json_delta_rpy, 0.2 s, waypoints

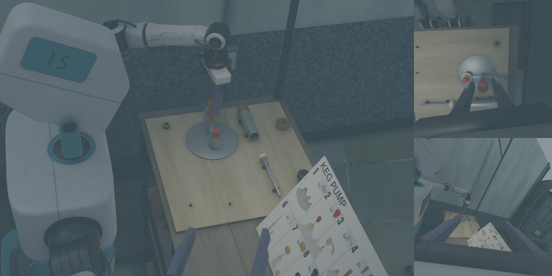R 318 -332 1323, 48 86 -13, 85 -43 31, 128. L 499 382 980, 0 -1 -100, -12 99 -1, 49. Base. Camera 72 -948 2212, 21 68 -70, 97 -25 6

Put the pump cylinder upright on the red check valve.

{"right": {"position": {"x": -0.1, "y": -0.1, "z": 0.1}}, "left": {"position": {"x": 0.0, "y": 0.0, "z": 3.0}, "rotation": {"roll": 0.0, "pitch": -0.1, "yaw": 0.0}}}
